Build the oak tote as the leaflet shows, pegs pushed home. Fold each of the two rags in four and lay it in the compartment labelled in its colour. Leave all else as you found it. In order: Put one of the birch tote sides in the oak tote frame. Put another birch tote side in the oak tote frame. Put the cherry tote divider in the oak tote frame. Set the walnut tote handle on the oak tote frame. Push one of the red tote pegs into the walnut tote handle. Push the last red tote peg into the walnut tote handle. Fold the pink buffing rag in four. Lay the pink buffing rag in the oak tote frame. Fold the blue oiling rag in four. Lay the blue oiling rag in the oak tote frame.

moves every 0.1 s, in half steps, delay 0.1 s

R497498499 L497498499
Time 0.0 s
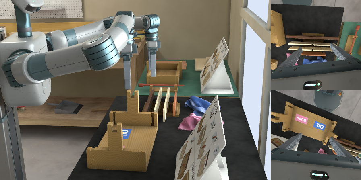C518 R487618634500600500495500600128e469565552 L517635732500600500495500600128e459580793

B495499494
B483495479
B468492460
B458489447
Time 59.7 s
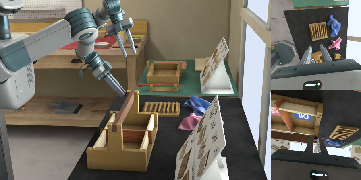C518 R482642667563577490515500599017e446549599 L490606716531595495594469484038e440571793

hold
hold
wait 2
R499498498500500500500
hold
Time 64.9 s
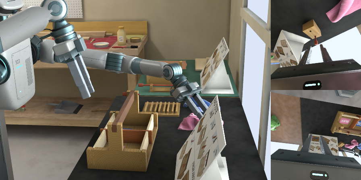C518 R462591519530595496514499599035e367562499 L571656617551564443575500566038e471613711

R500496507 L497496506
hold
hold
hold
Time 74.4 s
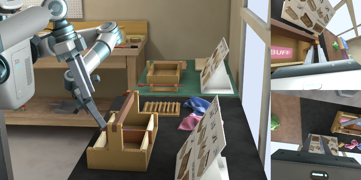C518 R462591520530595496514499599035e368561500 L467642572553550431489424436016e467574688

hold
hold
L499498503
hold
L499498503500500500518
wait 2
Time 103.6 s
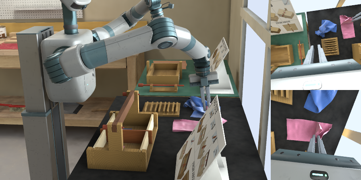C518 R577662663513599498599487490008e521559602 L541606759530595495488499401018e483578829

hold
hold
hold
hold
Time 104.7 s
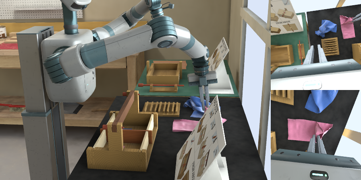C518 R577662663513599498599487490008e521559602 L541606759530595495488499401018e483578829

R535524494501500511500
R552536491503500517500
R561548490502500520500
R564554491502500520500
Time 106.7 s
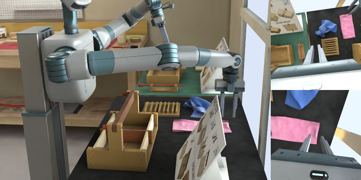C518 R601670660498600500599502490041e527587622 L541606759530595495488499401018e483578829

R492496498
hold
hold
hold
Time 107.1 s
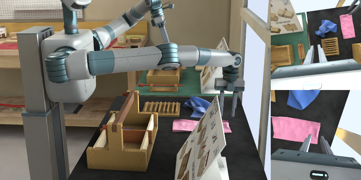C518 R601669660497600500599503490041e527587622 L541606759530595495488499401018e483578829

R496506498500500500506
R496518498500500500504
R495538496
R497554495501500502500
R496560493
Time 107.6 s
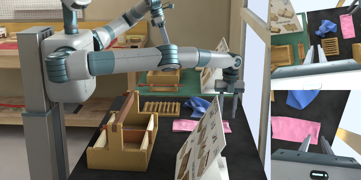C518 R600673660496600500599504490045e527590623 L541606759530595495488499401018e483578829

R497560495499500503500
R497546495
R496534498
R495520496500500500503
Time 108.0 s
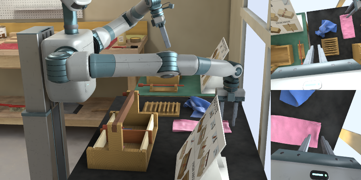C518 R601683660495600500599505490045e527598627 L541606759530595495488499401018e483578829

R495512499
hold
hold
hold
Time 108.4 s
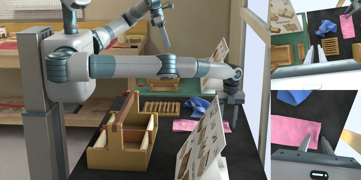C518 R601684660495600500599505490048e527599628 L541606759530595495488499401018e483578829

hold
hold
R494506497500500500500
R494506497499500498500
R495506499501500497500
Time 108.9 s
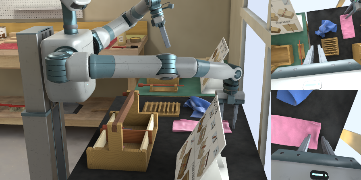C518 R601684660495600500599505490048e527599627 L541606759530595495488499401018e483578829

hold
hold
R495506499500500500500
hold
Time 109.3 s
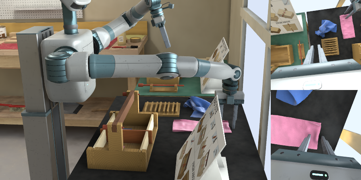C518 R601684660497600500599503490048e527597625 L541606759530595495488499401018e483578829

hold
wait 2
R492506498500500500489
R487506498
R486506499499500503486
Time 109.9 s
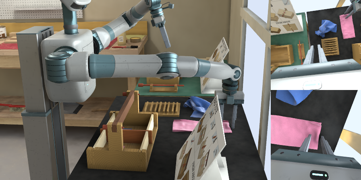C518 R600684660497600500599503489037e527597624 L541606759530595495488499401018e483578829

R486506499
R486506499499500503490
R482506501502500503490
R484506500502500503491
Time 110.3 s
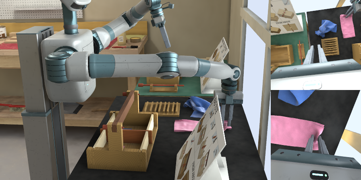C518 R599684660496600500599504489019e527596623 L541606760530595495488499401018e483578829

R481506499502500503491
R483506498500500504495
R483506498500500504495
R484506500
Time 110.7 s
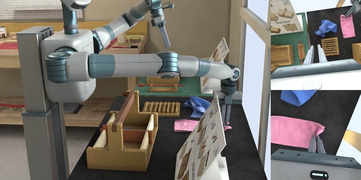C518 R597684660493600501599507489005e527596622 L541606759530595495488499401018e483578829

R484506500
hold
hold
R492504498
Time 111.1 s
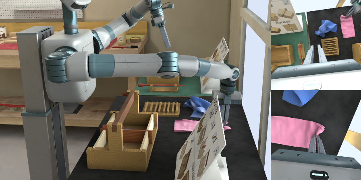C518 R596684660493600501599507489005e527595621 L541606759530595495488499401018e483578829

R490496499500500500500
R487484501499500498500e501476490
R482460501499500494500e499446473
R475436501499500489500
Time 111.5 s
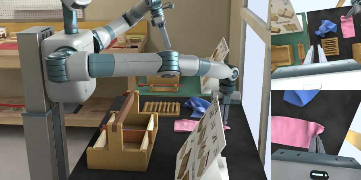C518 R595682660494600500599506489004e528591618 L541606759530595495488499401018e483577829

R466422501498500485500
R454420503499500482500
R438424505498500480500
R425430506498500480500
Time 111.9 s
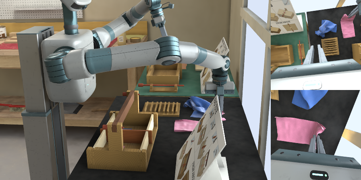C518 R589670661504600499599496489004e526574608 L541606759530595495488499401018e483578829

R427442505499500482500
R437456503499500487500
R460474502500500493500
hold
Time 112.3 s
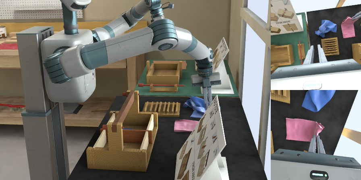C518 R578662662513599498599487490004e521560602 L541606759530595495488499401018e483578829

hold
hold
hold
hold
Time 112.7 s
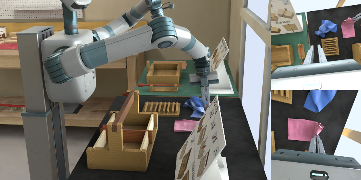C518 R578662662513599498599487489004e521559602 L541607759530595495488499401018e483578829

R488498500500500496500
R478502501499500494500
R454508503498500485500
R433514504498500480500e486462499
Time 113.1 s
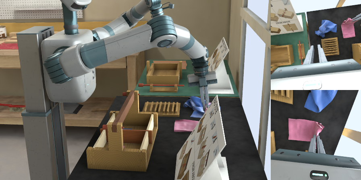C518 R575662662516599498598484489004e520557601 L541606759530595495488499401018e483578829

R412518507497498474500e485462497
R401522508498498471500e487466505
R402528510499500473500e498492504
R411534509499500478500e507512508
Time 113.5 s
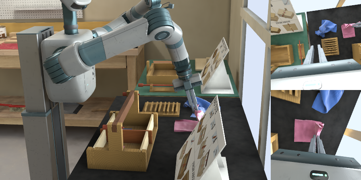C518 R561666664531595496594469491004e518550602 L541606759530595495488499401018e483578829

R429542508499500482500
R441548506499500487500
R452550504500500491500
R456546504500500493509
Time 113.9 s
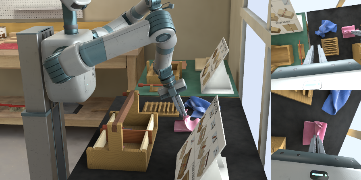C518 R550674665540592496591460491004e520555604 L541606759530595495488499401018e483578829

R464536502499500494500
R469522502500500496507
R472504500500502500500
R469488502501500506500e495486503
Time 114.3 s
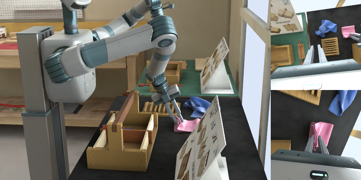C518 R545679665542591496590458491020e522560606 L541606759530595495488499401018e483578829

R469474502504500511500
R471466502510498517526
R491464500525496527500
R518466499540492534540
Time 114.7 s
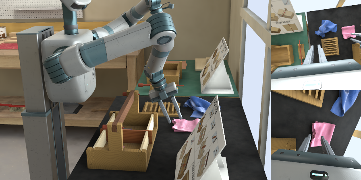C518 R541674666534594500594466490046e520555601 L541606760530595495488499401018e483578829

R546472497552492539500
R567478496560490540500e478600328
R569480495556492533500e481622354
R557486495546492524500e485620389
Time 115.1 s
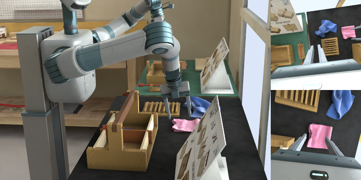C518 R550670666512595530599492488086e516566575 L541606759530595495488499401018e483578829

R534490495530496515500e489582437
R515494498
hold
R500498500502500499500
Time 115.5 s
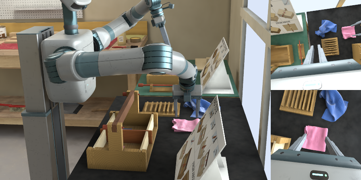C518 R554669665504591542599500489086e515576567 L541606760530595495488499401018e483578830

hold
R498498497
R496500498
R499508498
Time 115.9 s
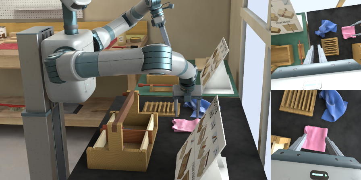C518 R554669665505591542599500489086e515576567 L541606759530595495488499401018e483578829

R499520498
R503538498
R502550496
R504554495
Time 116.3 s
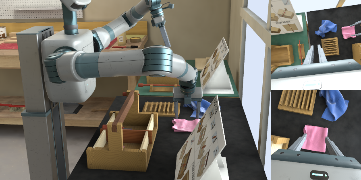C518 R555674665504591542599500489086e516580567 L541606759530595495488499401018e483578829

R502548496
R502536499
R500524500
R497514499
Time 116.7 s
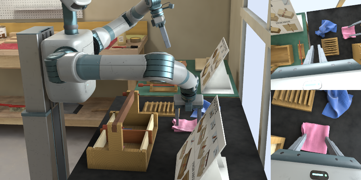C518 R556681665505591542599500489086e517584568 L541606759530595495488499401018e483578829

R496510498
R496508498
hold
hold
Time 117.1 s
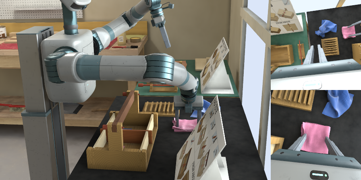C518 R556682665505591542599500489086e517585568 L541606759530595495488499401018e483578829

R496504498499500503500
R496504498500500504500
hold
hold
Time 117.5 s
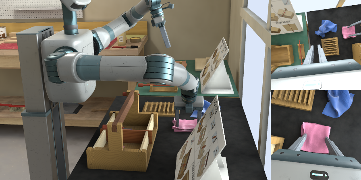C518 R556682665503591542599501489086e517586568 L541606759530595495488499401018e483578829

hold
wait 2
R497504499498502501490
R497506499498502501490
R499504498498500501490
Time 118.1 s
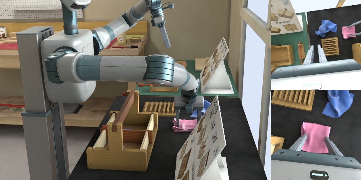C518 R556682665504591542599501489076e517586568 L541606759530595495488499401018e483578829

R499504498500500500490
R501504497500500500490
R501504497500500500490
R501504497500500500490
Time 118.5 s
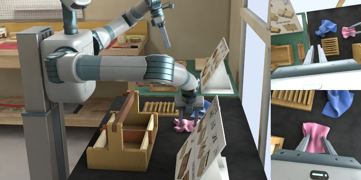C518 R556682665503591542599501489056e517586568 L541606759530595495488499401018e483578829

R501504497500500500490
R502504499500500500490
R502504499500500500490
R503504498500500500490
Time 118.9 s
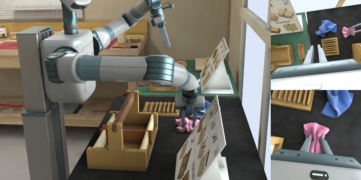C518 R557682665503591542599502489037e517586568 L541606759530595495488499401018e483578829

R502504496500500500490
R502506496499500498490
R501504497499500498490
R499504498499500498491
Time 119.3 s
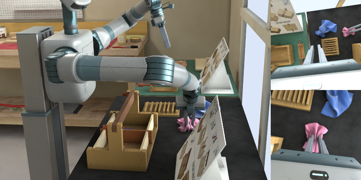C518 R557682665503590542599502489018e517587568 L541606759530595495488499401018e483578829

R499504498500500500491
R499500498500500500495
R499484498498500501495e501486506
R499464498 Le498496501
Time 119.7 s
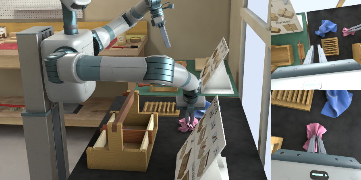C518 R557682665503590543599502489008e517586568 L541606759530595495488499401018e483578829

R497438499
R497420499
R496424498
R496438498
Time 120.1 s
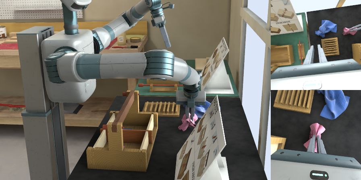C518 R558673665503591542599502489008e516579568 L541606759530595495488499401018e483577830

R497462499
hold
hold
hold
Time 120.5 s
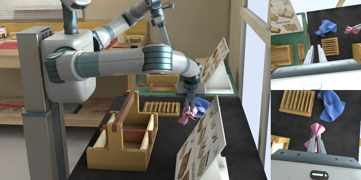C518 R557667665503591542599502489008e515576567 L541606759530595495488499401018e483577830

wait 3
R498500497
hold
hold
R493486492500496500500
R486472483499490498500
R469452462498478497500
